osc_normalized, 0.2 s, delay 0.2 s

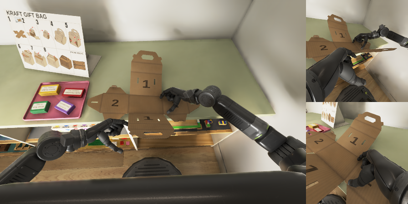R 411 -78 816, -19 58 -79, 94 33 2, 52, tips 16 1 124, 15 92 125, 6 44 75, -10 41 66, -22 39 59. L 224 96 892, -26 -77 -58, -95 32 0, 58, tips 15 4 124, 15 -96 125, 6 -44 74, -10 -40 66, -22 -40 59. Base. Head -2 57. Camera 69 -3 1389, 53 -2 -85, -4 -100 0

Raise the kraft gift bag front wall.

[0.000, 0.000, 0.000, 0.000, 0.000, 0.000, 0.22, 0.002, 0.009, 0.003, 0.000, 0.000, 0.000, 0.000, 0.000, 0.000, 0.000, 0.000, 0.000, 0.000, 0.000, 0.000, 0.249, -0.020, 0.025, 0.036, -0.007, 0.085, -0.23, 0.000, 0.000, 0.000, 0.002, -0.006, 0.001, 0.000, 0.000, 0.000, 0.000, 0.000, 0.000, 0.000, 0.000, 0.000, 0.000, 0.000, 0.000, 0.000, 0.000]
